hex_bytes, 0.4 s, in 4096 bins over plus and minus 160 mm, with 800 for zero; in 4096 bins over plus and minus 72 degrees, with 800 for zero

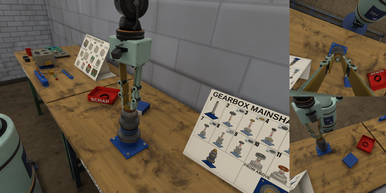R -40 353 576, 0 100 0, -79 0 61, 33. Camera 578, 3 50 87, 100 -5 0

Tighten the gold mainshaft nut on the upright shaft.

800800800800800803B94
